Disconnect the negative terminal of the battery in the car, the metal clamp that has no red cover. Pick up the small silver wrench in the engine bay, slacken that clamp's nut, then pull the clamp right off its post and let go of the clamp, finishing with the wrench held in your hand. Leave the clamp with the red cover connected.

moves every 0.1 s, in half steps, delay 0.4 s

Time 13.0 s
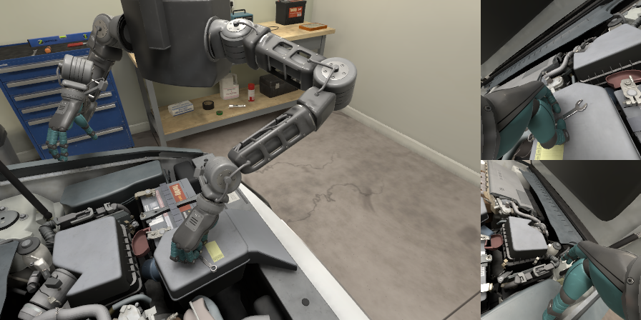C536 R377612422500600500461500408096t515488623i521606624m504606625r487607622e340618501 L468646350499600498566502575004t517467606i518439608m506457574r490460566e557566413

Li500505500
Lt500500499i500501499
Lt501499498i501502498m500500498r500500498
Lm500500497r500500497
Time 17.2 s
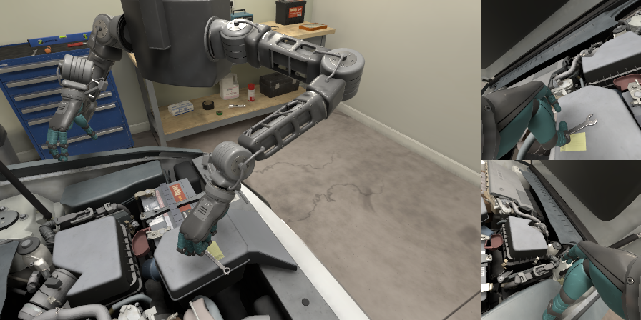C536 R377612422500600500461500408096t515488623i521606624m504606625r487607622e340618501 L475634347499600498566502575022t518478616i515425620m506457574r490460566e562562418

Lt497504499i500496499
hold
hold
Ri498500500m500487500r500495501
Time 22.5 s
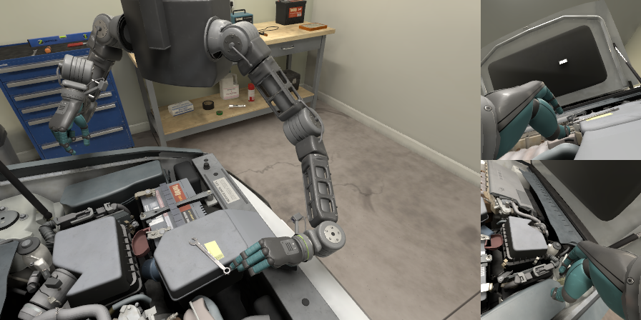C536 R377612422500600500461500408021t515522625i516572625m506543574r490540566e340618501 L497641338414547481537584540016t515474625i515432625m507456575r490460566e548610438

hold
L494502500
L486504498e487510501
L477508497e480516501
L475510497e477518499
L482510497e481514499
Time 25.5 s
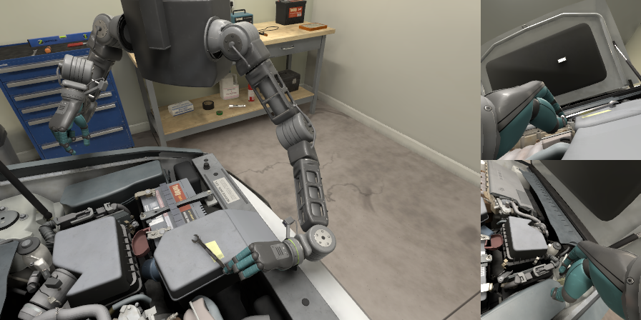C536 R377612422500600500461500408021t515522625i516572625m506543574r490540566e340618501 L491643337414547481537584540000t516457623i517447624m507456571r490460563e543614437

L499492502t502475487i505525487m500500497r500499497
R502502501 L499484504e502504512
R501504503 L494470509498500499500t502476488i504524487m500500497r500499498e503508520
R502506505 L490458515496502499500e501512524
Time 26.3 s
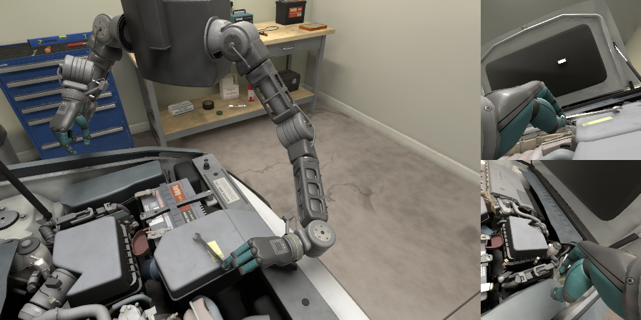C536 R377613422500600500461500408021t515522625i516572625m506543574r490540566e340618502 L490637339414547480538584539000t515457623i518447624m507456564r490459557e543615441

R507518509 L446468558468524489500t506477489r500499500
R506520511 L446468558468522489500e512498513
R508520512 L444468559468522489500e513494512
R509524514 L444470559466522488500i503523488
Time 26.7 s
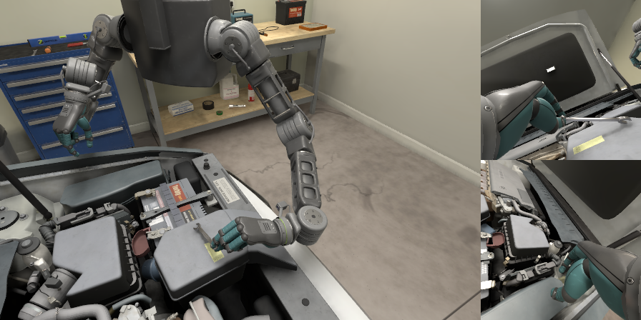C536 R378615423500600500461500408021t515522625i516572625m506543574r490540566e340619505 L482630348415550482546586520000t514457623i518447624m507455563r490458556e544617446

R509524514 L445468557466524488500
R507526514 L446468558468524489500
R508526512 L446468558468524489500
R510526513 L446468560468522489500e511492494
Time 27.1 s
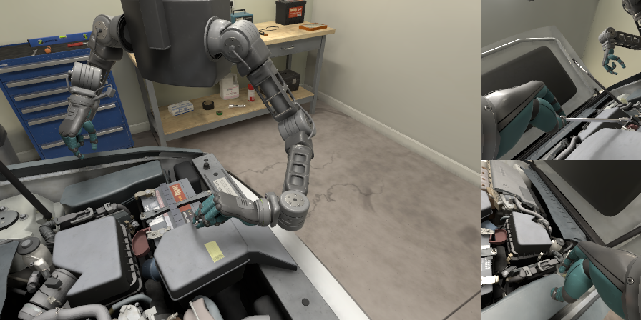C536 R379620426500600500461500408021t515522625i516572625m506543574r490540566e340619509 L471623360417553483554584492000t514457623i518447624m507455563r490457556e546617448

R509526514 L444468559468522489500t507477488
R509526514 L446472558468522487500
R509526514 L445478557468522489500
R508526512 L444486559468524489500
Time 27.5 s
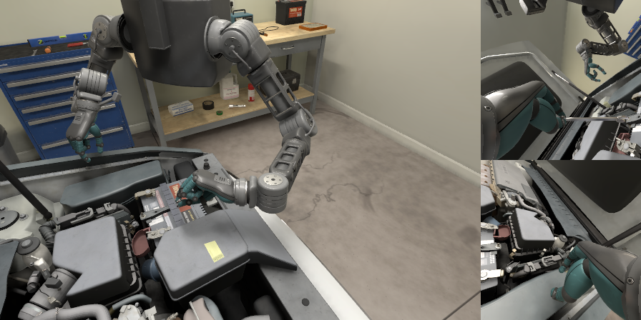C536 R381625429500600500461500408021t515522625i516572625m506543574r490540566e340620514 L459617372419556484558574465000t514457623i517447624m507455563r490457556e547616448

R508524512 L441494560468524489500
R509524514 L441500560468522489500e496492477
R509522514 L440508562468522489500
R508522512 L440510562468522489500
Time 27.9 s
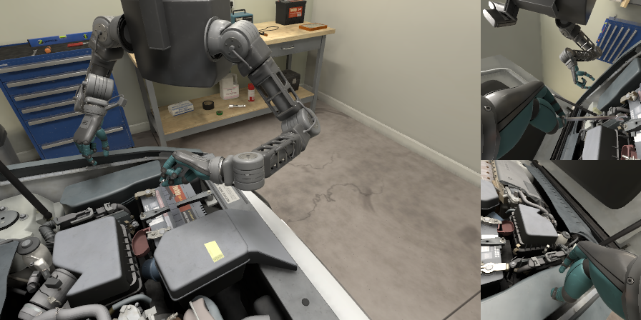C536 R383630431500600500461500408021t515522625i516572625m506543574r490540566e340621519 L448613384421559483556558440000t514457622i517448624m507455563r490457556e548614446

R507520509 L441510560468522489500
R505516509 L441510560468522487500
R503514508 L440512562468524487500t508476488
R504512506 L441514560468522489500
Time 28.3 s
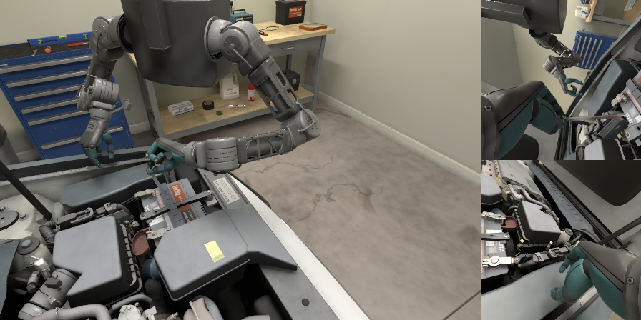C536 R385635434500600500461500408021t515522625i516572625m506543574r490540566e341620523 L436614396423562481549537421000t515457622i517448624m507455563r490457556e546614441

R503510503 L452518550473518491500
R503508503 L466524536481514493500
L484526519491508496500
R501504503 L493524508
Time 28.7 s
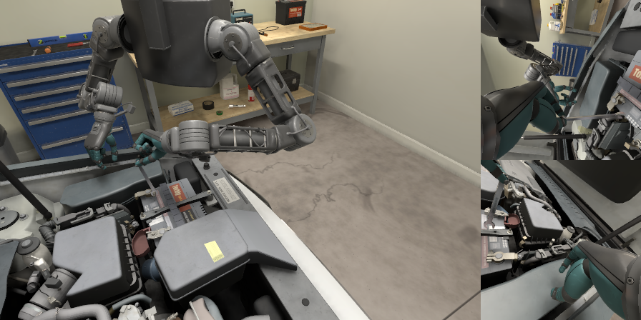C536 R386638436500600500461500408021t515522625i516572625m506543574r490540566e341620526 L423617408426564479538513408000t515457623i517448624m507455563r490457556e540614434

L500516500
hold
hold
hold
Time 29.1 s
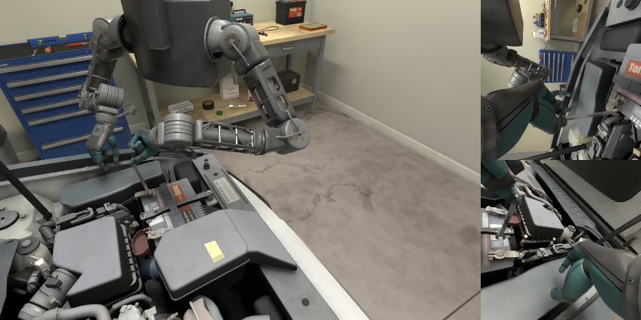C536 R386639436500600500461500408021t515522625i516572625m506543574r490540566e341620527 L419621413426564478532504405000t516458623i517448624m507455563r490457556e537616433

Lt507477489i504521489
Lt506479491i503519491
Lt506481492i503517492
Lt506482492i503516493
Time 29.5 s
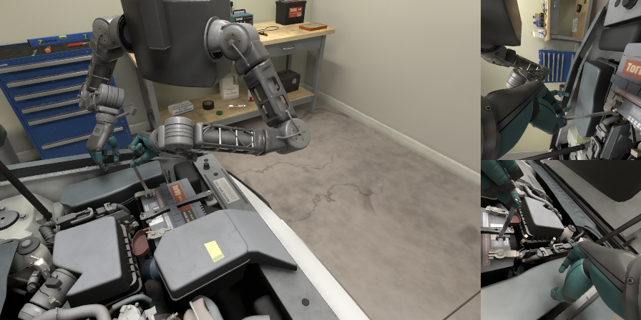C536 R386640436500600500461500408021t515522625i516572625m506543574r490540566e341620527 L419622413426564478532504405000t516458623i517448624m507455563r490457556e537616434

Lt506482492i503515493
Lt505483493i503515494
hold
Li500516493
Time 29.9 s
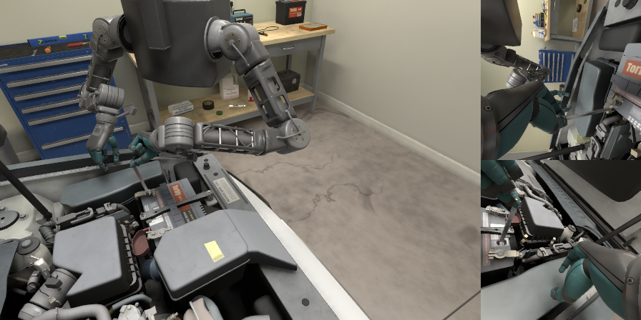C536 R386640436500600500461500408021t515522625i516572625m506543574r490540566e341620527 L419622413426564478532504405000t516458623i517448624m507455563r490457556e537616434

hold
L498500499501500496500
L498502499504502491500
L494504498507504483500
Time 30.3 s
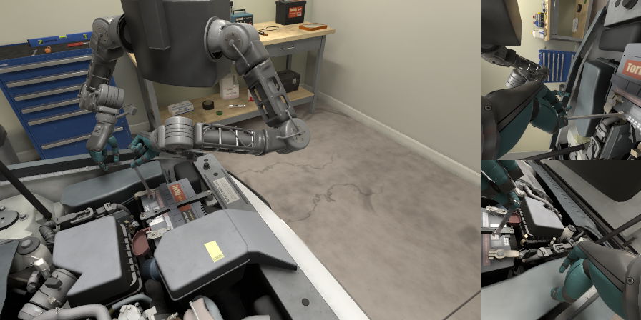C536 R386640436500600500461500408021t515522625i516572625m506543574r490540566e341620527 L419622413426564478532504405000t518458623i521448624m507455563r490457556e537616434

L493504495508504480500
L493502495507504481500
L496502499505504487500t504484493
L500502500503502493500
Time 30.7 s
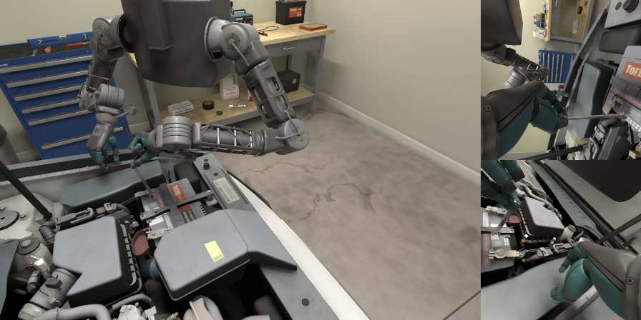C536 R386640436500600500461500408021t515522625i516572625m506543574r490540566e341620527 L419623413430569481531505405000t518459623i521448624m507455563r490457556e535615431

Lt505484493
L500500500
hold
hold
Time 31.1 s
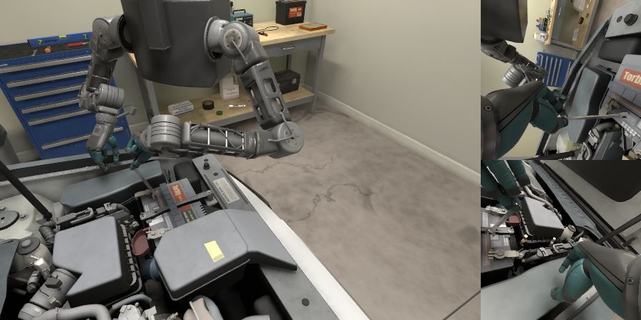C536 R386640436500600500461500408021t515522625i516572625m506543574r490540566e341620527 L418624412437576485529505405000t518459623i521448624m507455563r490457556e531615426

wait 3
Lt504485494i498513493
Lt504487495i498512494
Li498510495
Lt503488496i500509497
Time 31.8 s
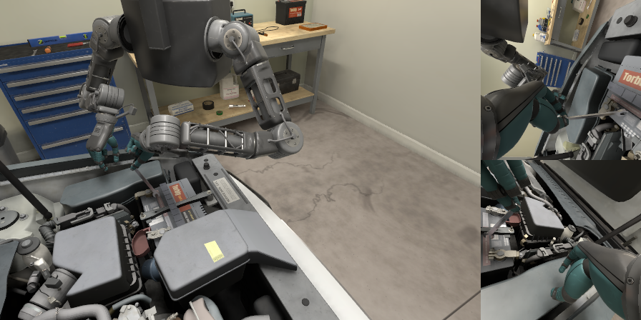C536 R386640436500600500461500408021t515522625i516572625m506543574r490540566e341620527 L418624412437576485529505405000t519459623i521448624m507455563r490457556e531615426

Lt502489496i500508497
Li500507497
Lt501490496i501508497
hold
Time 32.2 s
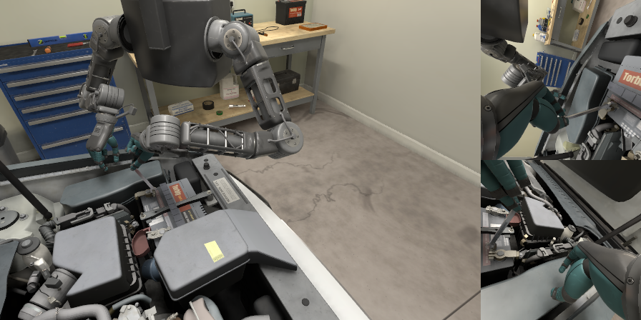C536 R386640436500600500461500408021t515522625i516572625m506543574r490540566e341620527 L418624413437576485529505405000t519459624i517448624m507455563r490457556e531615426

Lt500491496i501507497
Lt500492497i501507498
Li501506498
Lt500493498
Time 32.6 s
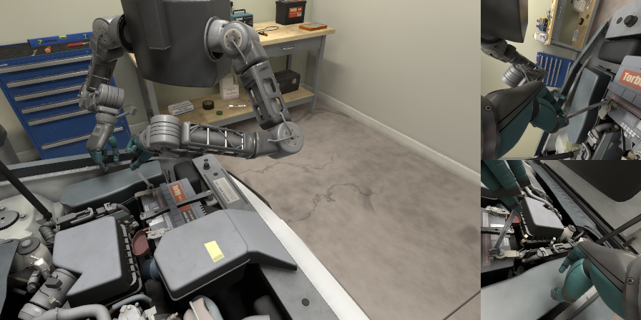C536 R386640436500600500461500408021t515522625i516572625m506543574r490540566e341620527 L418624413437576485529505405000t519459624i517446624m507455563r490457556e531615426

hold
Lt500493498i501506498
hold
hold
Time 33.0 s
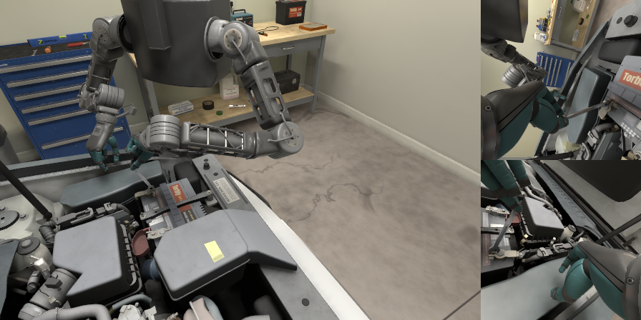C536 R386640436500600500461500408021t515522625i516572625m506543574r490540566e341620527 L418624413437576485529505405000t519459623i516446625m507455563r490457556e531615426

hold
Lt499494498
hold
hold
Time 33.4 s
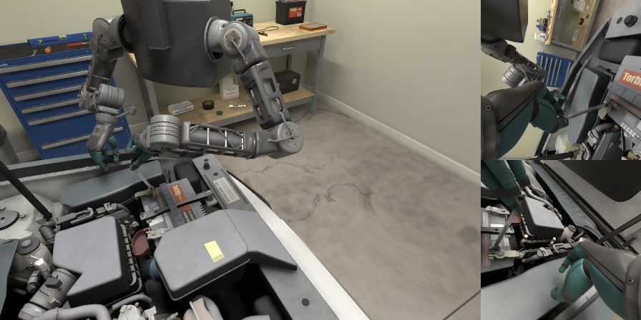C536 R386640436500600500461500408021t515522625i516572625m506543574r490540566e341620527 L418624412437576485529505405000t519459624i517446625m507455563r490457556e531615426

L501498498494506498500
L501498498491512494500
L500498496490516494500
L499498497490516494500
L500498500493510495500
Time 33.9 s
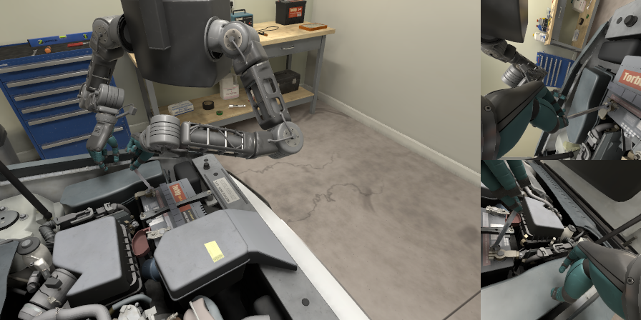C536 R386640436500600500461500408021t515522625i516572625m506543574r490540566e341620527 L418624413437576485529505405000t518459624i516446625m507455563r490457556e530614426

hold
Lt498494498
L500500500
hold
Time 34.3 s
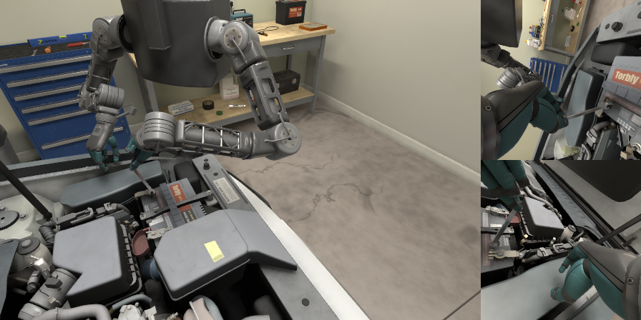C536 R386640436500600500461500408021t515522625i516572625m506543574r490540566e341620527 L418623412439578486519497402000t518459624i516446625m507455563r490457556e527613422

hold
hold
hold
L499500502
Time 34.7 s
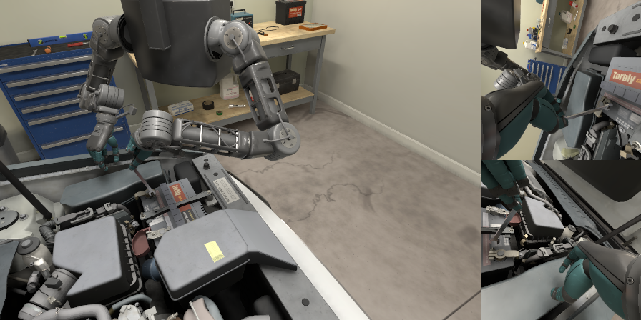C536 R386640436500600500461500408021t515522625i516572625m506543574r490540566e341620527 L418623412439578486519497402000t517459624i516446625m507455563r490457556e527613422

L500500506
L500502511
L499502513
L499502513
L498500510
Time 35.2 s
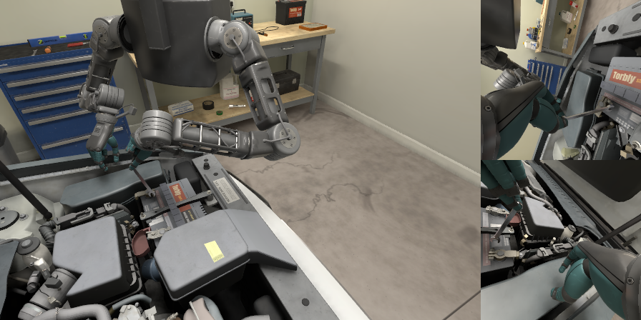C536 R386640436500600500461500408021t515522625i516572625m506543574r490540566e341620527 L418623412439578486519497402000t517459624i516446625m507455563r490457556e527613422

L498500510
L499502508
L500506506
L501508503
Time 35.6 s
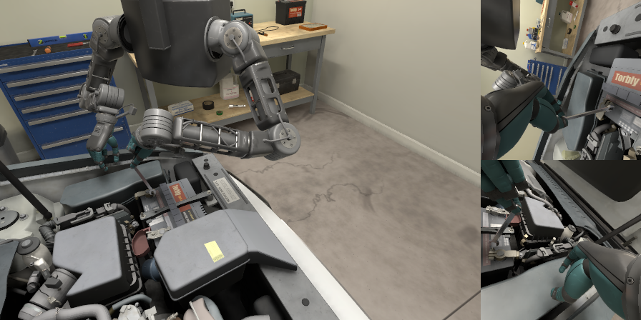C536 R386640436500600500461500408021t515522625i516572625m506543574r490540566e341620527 L418624415439578486519497402000t517459624i516446625m507455563r490457556e528613422

L500510500
L500512500
L500512500t498494498
L500512500
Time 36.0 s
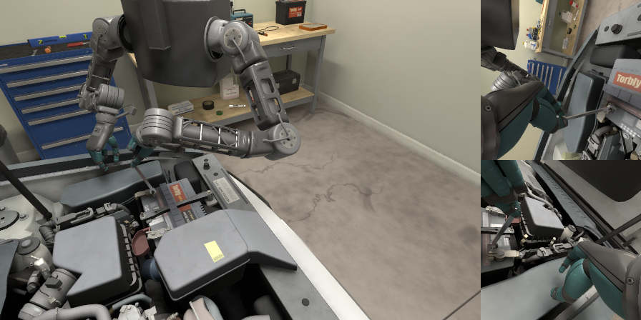C536 R386640436500600500461500408021t515522625i516572625m506543574r490540566e341620527 L418625416439578486519497402000t517459624i516446625m507455563r490457556e528614423

L500512500
L500512500
L500508500
L500504500
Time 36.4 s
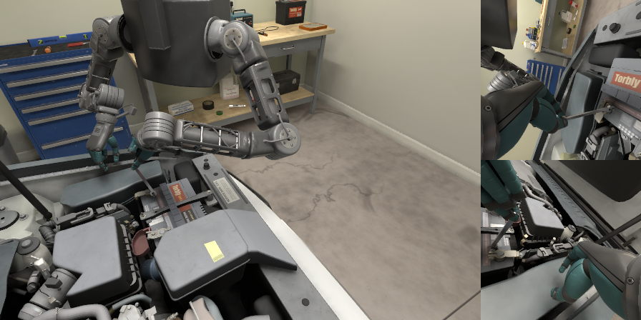C536 R386640436500600500461500408021t515522625i516572625m506543574r490540566e341620527 L418627416439578486519497402000t516459624i516446625m507455563r490457556e528614424

hold
hold
L500496500
L500490500502498501500
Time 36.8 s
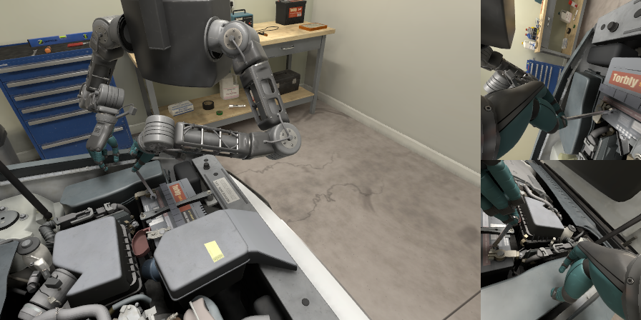C536 R386640436500600500461500408021t515522625i516572625m506543574r490540566e341620527 L418629416439578486519497402000t515459624i516446625m507455563r490457556e529614425

L500482500504496501500
L501478498504492501500
L501480492508486501500
L501484487514480502500
L502492486514482502500
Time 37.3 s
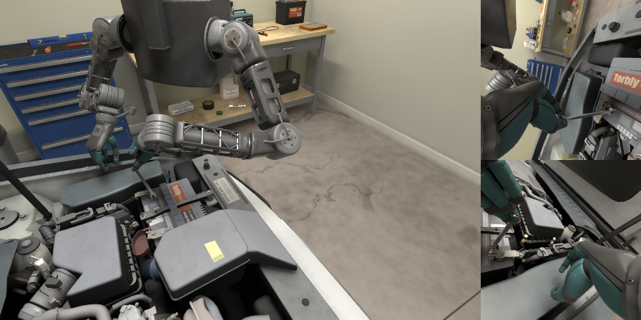C536 R386640436500600500461500408021t515522625i516572625m506543574r490540566e341620527 L418628416439578486520498402000t515459624i516446625m507455563r490457556e529614424

L501494487510486502500
hold
hold
hold
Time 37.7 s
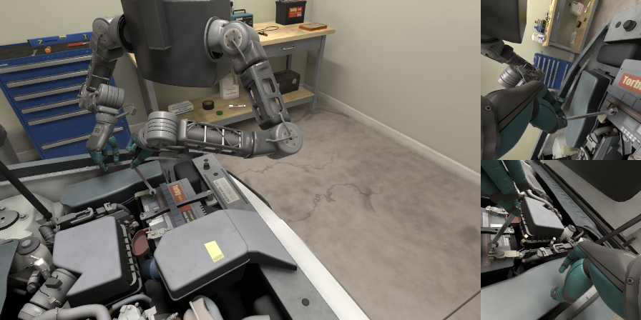C536 R386640436500600500461500408021t515522625i516572625m506543574r490540566e341620527 L418624414440578485531506405000t515459624i516446625m507455563r490457556e530614425

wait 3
L501502503
L502504505
L501506507
L500506506
L500508504
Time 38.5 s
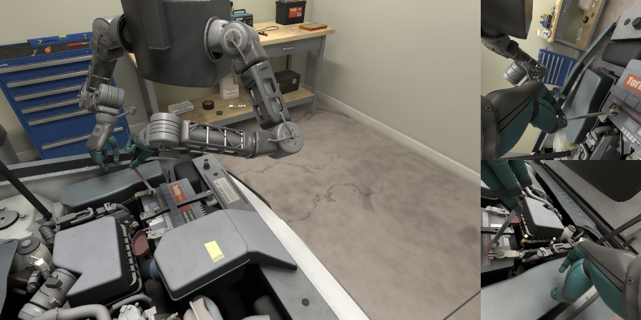C536 R386640436500600500461500408021t515522625i516572625m506543574r490540566e341620527 L418623413440579485534508406000t515459624i516446625m507455563r490457556e531615426

L500510500
L500512500
L500512500
L499512502
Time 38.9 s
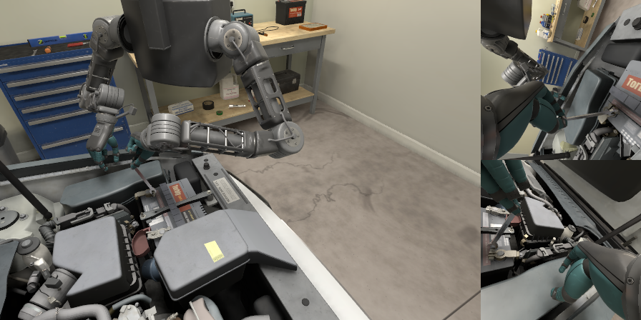C536 R386640436500600500461500408021t515522625i516572625m506543574r490540566e341620527 L418625415440578485534508406000t515459624i516446625m507455563r490457556e531615427

L500512500
L500510500
L500510500
L500508500
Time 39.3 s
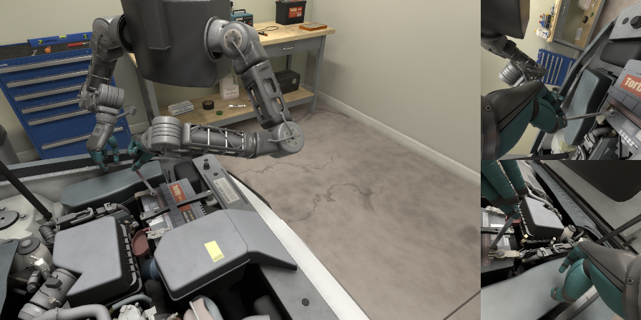C536 R386640436500600500461500408021t515522625i516572625m506543574r490540566e341620527 L418627415440578485534508406000t515459624i516446625m507455563r490457556e531615428

hold
hold
hold
L498504499499498504500
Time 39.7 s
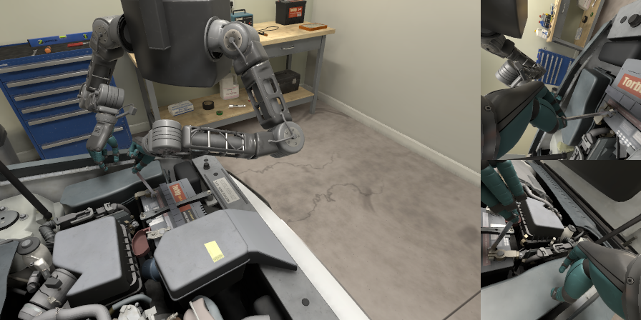C536 R386640436500600500461500408021t515522625i516572625m506543574r490540566e341620527 L418629415440578485534508406000t515459624i516446625m507455563r490457556e532616428

L494506498498498506500
L491508496497498507500
L491508496497498507500
L489508496t501494498
L491508496501500498500
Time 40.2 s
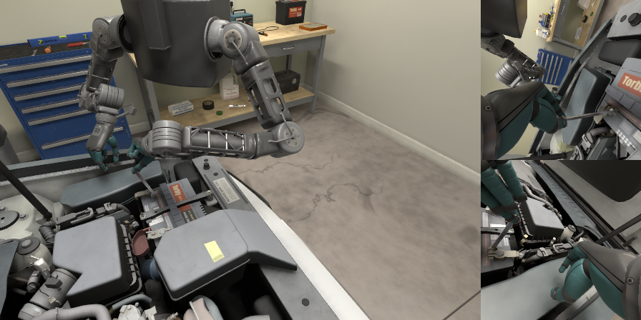C536 R386640436500600500461500408021t515522625i516572625m506543574r490540566e341620527 L417629414438577484534508406000t515459624i516446625m507455563r490457556e532616429

L493506497
L494506498
hold
hold
